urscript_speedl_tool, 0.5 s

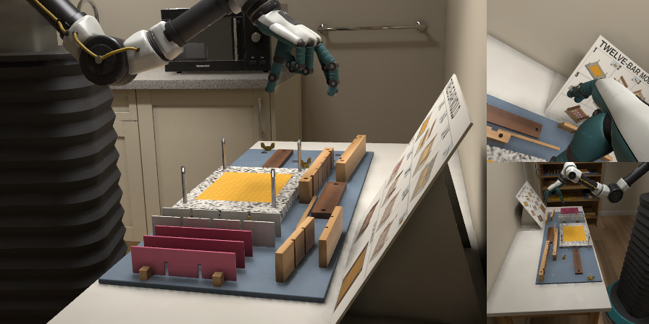R 96 148 1127, 0 100 0, 90 0 -43, 96, tips 15 -12 123, 23 106 124, 6 106 125, -10 40 67, -21 39 60. Base. Camera 387, -1 24 97, 100 4 0

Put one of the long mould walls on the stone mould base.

speedl(in_tool([0.004, -0.002, -0.001, 0.00, 0.00, 0.00]), a=5)
rq_move(0)
set_thumb([0.000, 0.000, 0.000])
set_index([0.000, 0.000, 0.000])
set_middle([0.000, 0.000, 0.000])
set_ring([0.000, 0.000, 0.000])
set_little([0.000, 0.000, 0.000])
set_base([-0.006, 0.174, 0.257])
